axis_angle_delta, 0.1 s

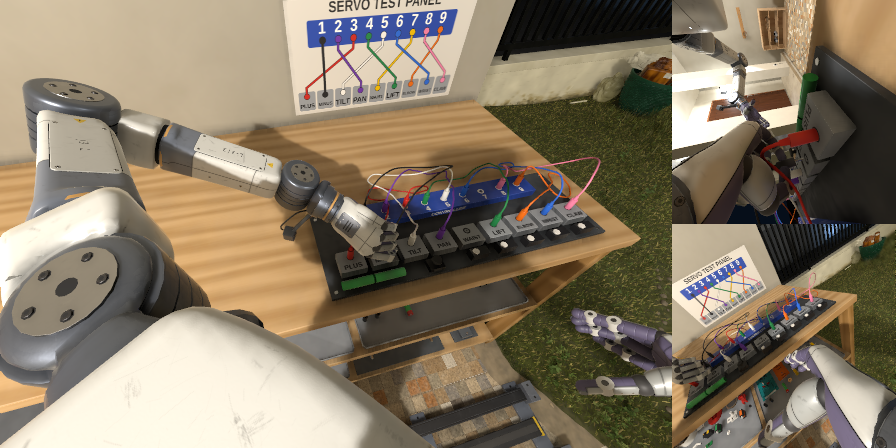R 426 -143 106, -21 82 -53, 98 15 -15, 96, tips 15 -12 123, 21 106 124, 4 106 125, -13 107 122, -28 104 102. L 443 181 60, 73 -41 -55, 46 89 -5, 2, tips 16 -34 106, 18 -56 109, 6 -46 62, -11 -43 56, -22 -42 51. Base. Head 40 50. Camera 109 49 523, 49 41 -77, 64 -77 0

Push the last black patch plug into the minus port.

right position: 0.0 0.0 0.0; thumb: 0.0 0.0 0.0
left position: 0.0 0.1 0.4; rotation: -0.08 -1.00 0.00 0.7; gripper: 0.0; thumb: 0.2 -0.7 -0.3; index: 0.1 0.7 -0.4; middle: 0.0 0.0 0.0; ring: 0.0 0.0 0.0; little: 0.0 0.0 0.0
base: 0.0 0.0 0.0
head: -0.2 -0.1
